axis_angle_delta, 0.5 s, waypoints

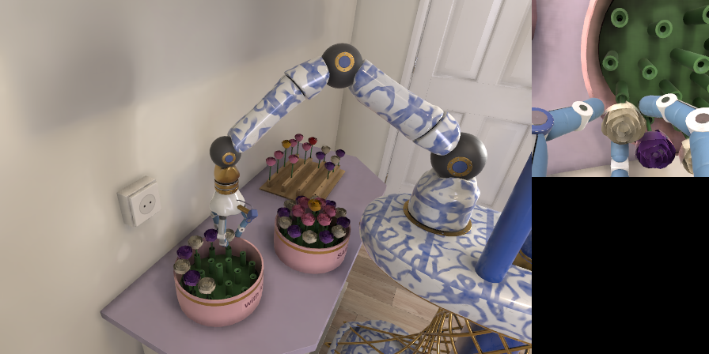R 529 256 116, 0 1 -100, 65 76 0, 38, tips 0 -26 146, 25 14 147, -23 13 146. Base. Camera 96 815 725, 43 -74 -52, -86 -51 3

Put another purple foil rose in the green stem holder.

position: -0.3 -2.1 3.7; rotation: -0.76 0.65 -0.05 0.2; gripper: 4.3; thumb: 0.0 -0.4 0.1; index: 0.1 0.0 0.0; middle: -0.3 0.2 0.0
base: 0.0 0.0 0.0
